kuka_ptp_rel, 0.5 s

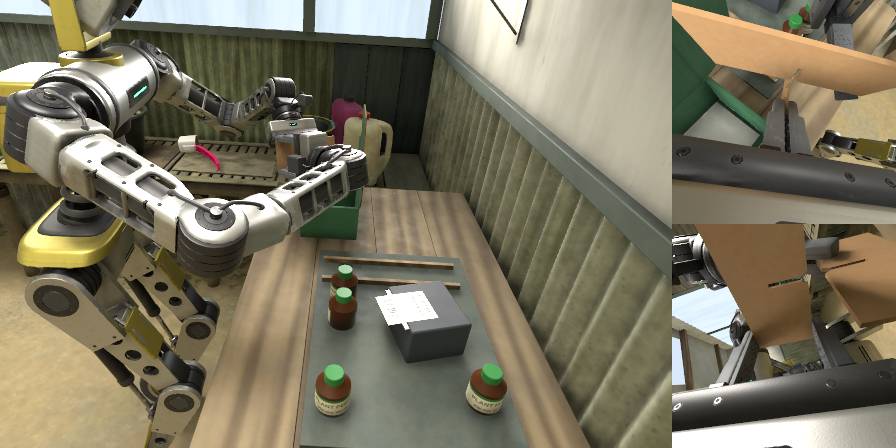R joints 68 32 -73 84 -31 79 9, 380 5 236, -58 79 -20, 7 -20 -98, 59. L joints 40 37 -37 121 -109 75 -10, 422 47 180, 25 -69 -68, -93 -35 2, 2. Torso joints 408. Base. Camera 403 -837 581, 10 85 -52, 100 -8 5

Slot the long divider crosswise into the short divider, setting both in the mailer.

R: PTP_REL {A1 -1.17, A2 -0.33, A3 -0.06, A4 -0.87, A5 -0.38, A6 0.11, A7 -1.74}
R: GRIP(55.5)
L: GRIP(0.0)
